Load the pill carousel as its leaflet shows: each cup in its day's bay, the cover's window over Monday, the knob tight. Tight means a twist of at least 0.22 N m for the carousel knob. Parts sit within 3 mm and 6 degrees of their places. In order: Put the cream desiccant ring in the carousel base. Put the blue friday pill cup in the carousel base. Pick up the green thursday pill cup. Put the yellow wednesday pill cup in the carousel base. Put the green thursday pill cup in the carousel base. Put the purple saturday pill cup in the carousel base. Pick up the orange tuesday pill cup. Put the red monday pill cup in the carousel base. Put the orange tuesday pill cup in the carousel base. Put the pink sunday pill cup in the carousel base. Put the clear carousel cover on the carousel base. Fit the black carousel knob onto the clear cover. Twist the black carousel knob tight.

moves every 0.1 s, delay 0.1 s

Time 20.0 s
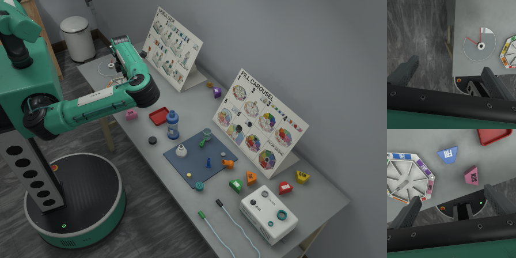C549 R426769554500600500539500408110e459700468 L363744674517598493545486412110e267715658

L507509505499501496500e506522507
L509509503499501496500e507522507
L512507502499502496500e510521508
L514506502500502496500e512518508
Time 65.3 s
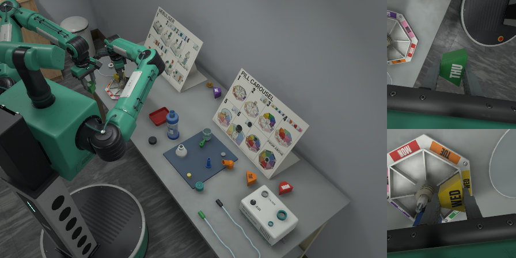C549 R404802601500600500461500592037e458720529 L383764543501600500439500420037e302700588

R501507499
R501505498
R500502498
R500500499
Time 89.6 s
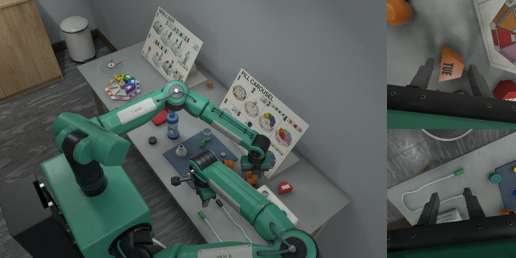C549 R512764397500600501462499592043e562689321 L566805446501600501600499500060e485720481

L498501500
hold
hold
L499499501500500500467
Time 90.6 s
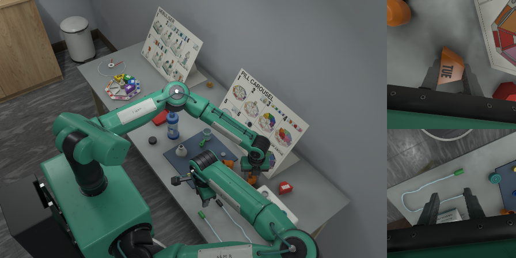C549 R512764397500600501462499592043e562689321 L566806447500600501600500500037e485720481

R521505495500481500517 L497472501
R533507491500472500500 L491458507e489475510
R540509490500466499500 L482452513e481469518
R544509491500463499500 L471451523e473467527
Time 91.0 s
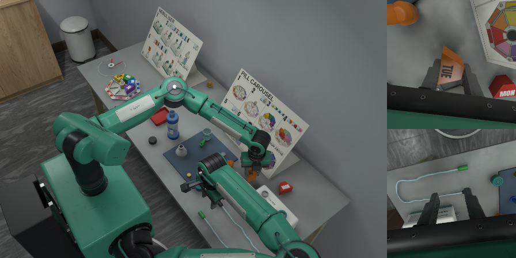C549 R523767394499600500435499576043e564698311 L564793448501600501600499500037e480710486

R544509493500462499500 L462456529499500500500e465470534
R545508497501462499500 L457460533e460474536
R546506500501462499500 L455464535e457477534
R546504504500462499500 L453471537e455482533
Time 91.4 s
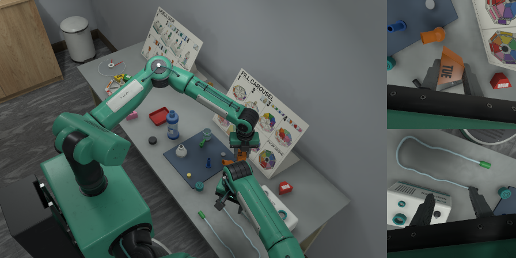C549 R545771392499600501403499525060e565707302 L546774462502600501600498500037e463698500

R546503508500462499500 L450478538e452487533
R545502513500462499500 L448487540e449492532
R543500516500462499500 L447493541e448498530
R542501520500462499500 L447494541e446501528
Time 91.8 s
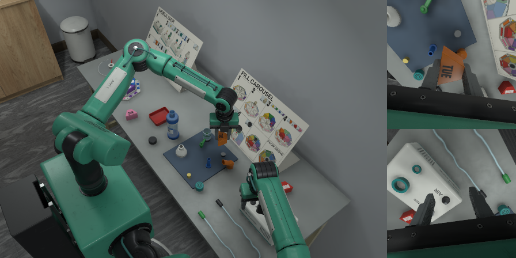C549 R562773396499600500403499477060e566711304 L528768475502600500600498500037e441693514

R541503522501462499500 L447491540e444502524
R538507525501462499500 L449484539e444501519
R536511527501462499500 L451475537e445500514
R532515530501462499500 L456465534500500501500e448499510
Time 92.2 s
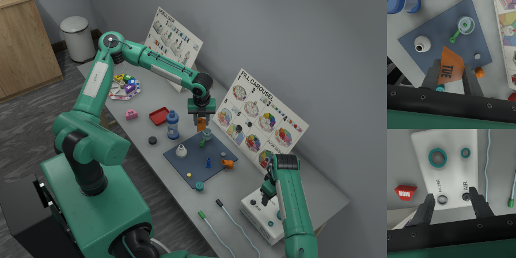C549 R579775406499600500429499429060e569714315 L507763491501600500600499500037e416693522

R528520532501462499500 L459459531e453498505
R524523534500462499500 L461454530e457497502
R522525534500462498500 L463454528e462498500
R521525535501462498500 L469461523e471499499
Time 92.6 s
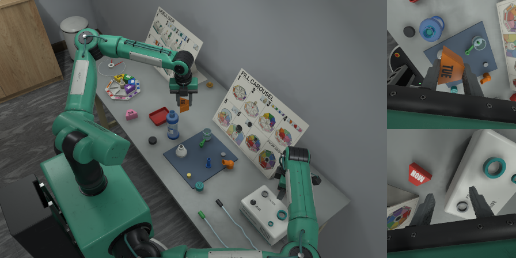C549 R591784419499600499477499403060e571720331 L490745504501600500600499500037e396692523

R520525533501463499500 L476470518e480500499
R517521529501468499500 L487483510e491499499
R512516522501476499500 L495493503
R506508512501487499500
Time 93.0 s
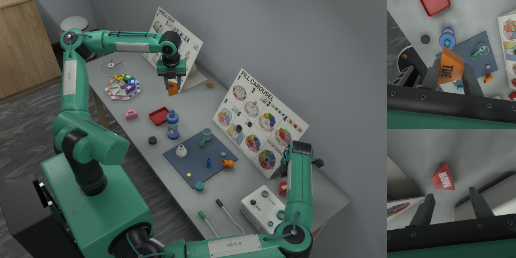C549 R599795433500600499529500404060e570726345 L481735510501600499600499500037e389692522

hold
hold
R499498499500500500500
R499499500
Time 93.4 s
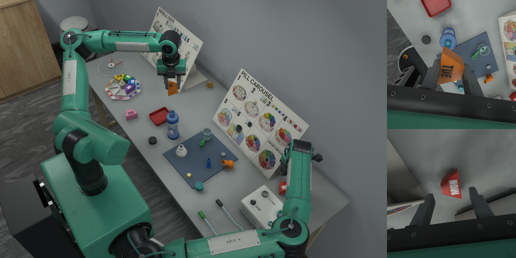C549 R600795434500600500533500405060e570727346 L481735510500600500600500500037e389692522

hold
hold
hold
R500499498 L500499498
R501499497 L501499497
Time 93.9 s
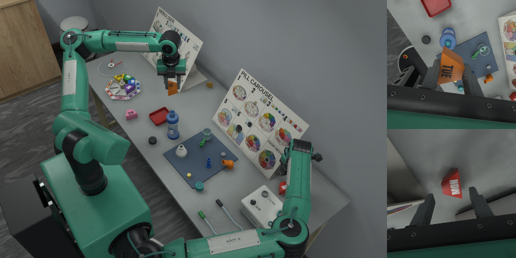C549 R600795434500600500533500406060e570727347 L481735510500600500600500500037e390692522

hold
hold
hold
R498510500501500500500
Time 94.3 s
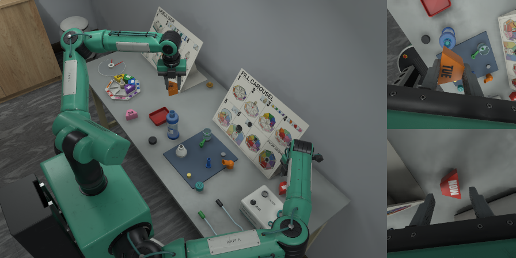C549 R600795434500600500533500406060e570727346 L482735510500600500600500500037e390692522

R497519501
R498521500
R499515500
R499513499
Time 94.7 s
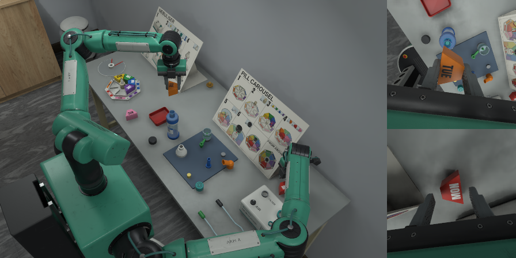C549 R600802434500600500533500406060e570731347 L482735510500600500600500500037e390692522

R499511499 L499499499
R500508499
R500505499
hold
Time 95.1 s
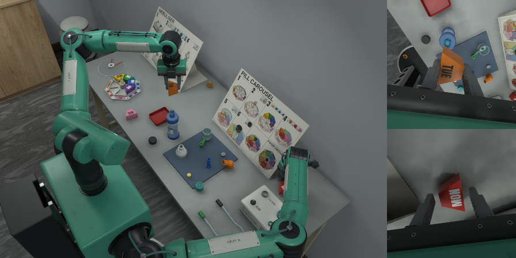C549 R600807434500600500533500406060e570733347 L482735510500600500600500500037e390692522

hold
R499499499500500499467
hold
R499499499500500500500
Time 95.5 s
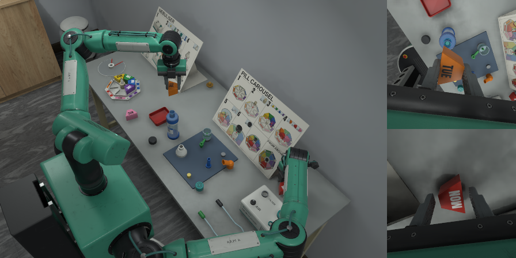C549 R599807434501600500533500406040e570733347 L482735510500600500600500500037e390692522

hold
hold
hold
R500486499
R497473499500501500500
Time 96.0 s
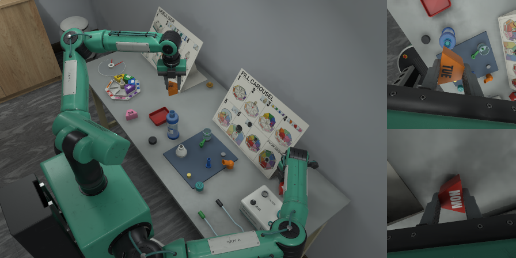C549 R599806434500600500533500406037e570732347 L482735510500600500600500500037e390692522

R486461501500506500500e499478496
R471457503500511500500
R456461506500516500500
R444471508500520501500
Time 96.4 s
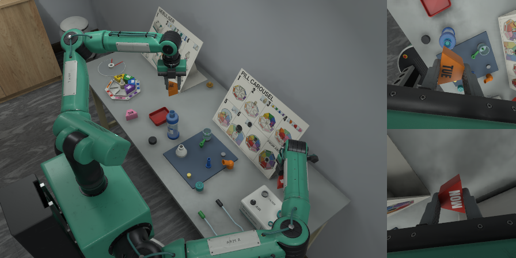C549 R592791436501600501522500402037e570722345 L482735510500600500600500500037e390693522

R438479509500521501500
R437483510500521501500
R436487510500521501500
R435491510500521501500
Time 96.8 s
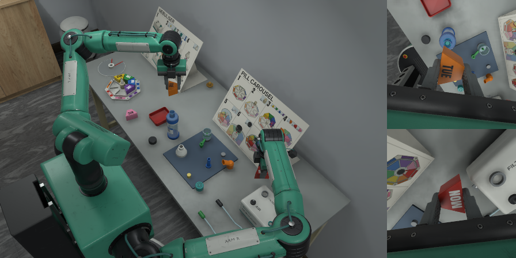C549 R566783439501600501492501400037e569716347 L482735510500600500600500500037e390693522

R434495509500521501500e494488522
R434497509500521500500
R435496510500521500500
R435495509500521501500
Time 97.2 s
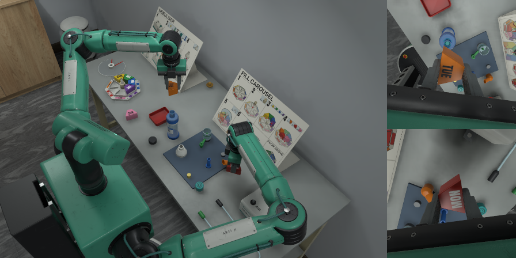C549 R539781443501600500462501408037e565711357 L482735510500600500600500500037e390692522

R436489509500521501500
R437485509500521501500
R438481509500521500500
R441478508500521500500e477478533
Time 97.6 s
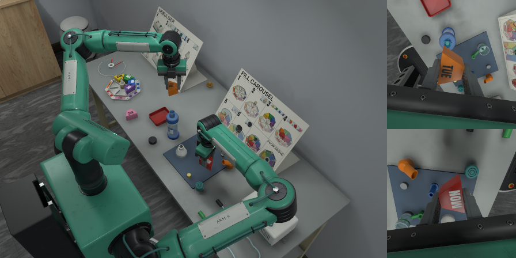C549 R509775448501600500433501426037e558705371 L482735510500600500600500500037e390692522

R450480506500518501500e478480528
R462485504500513501500
R479492502500507501500
hold
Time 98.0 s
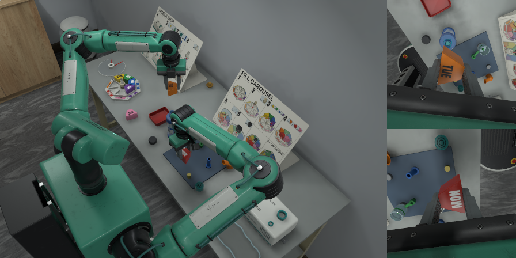C549 R493769450501600500420500440037e551698380 L482735510501600500600499500037e390692522

R500499499
hold
hold
B500503500
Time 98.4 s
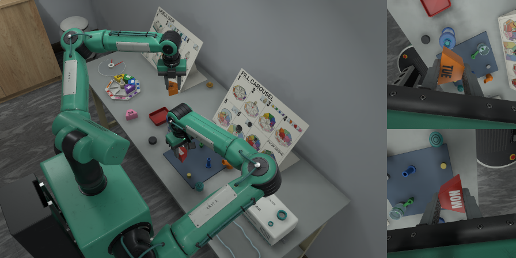C549 R492769450500600499419500441037e551698380 L482735510500600500600500500037e390692522

B500509500
B500516499
B500523500
B500530500
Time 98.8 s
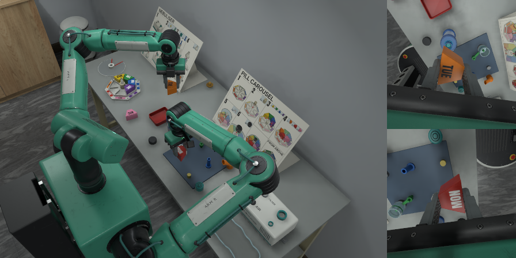C549 R490769454500600500419500441037e547698385 L480735513500600500600500499037e387692527

B500536500
R499499499 B500542500
B500548500
B500553500
